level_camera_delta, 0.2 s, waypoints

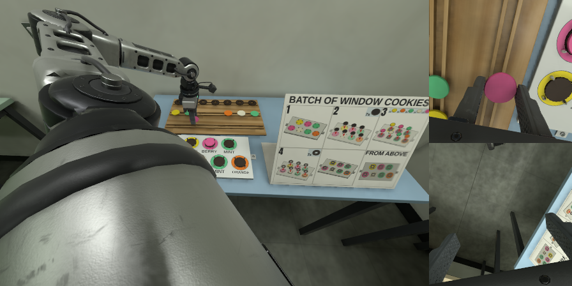R 306 99 -61, 0 100 0, -54 0 84, 110. L -90 433 507, 0 100 1, -4 1 -100, 39. Base. Head 57 50. Camera 499, 0 77 64, 100 0 0

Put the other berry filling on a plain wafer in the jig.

R500500500500500500500 L485500449499500500499 B500500500 E500500
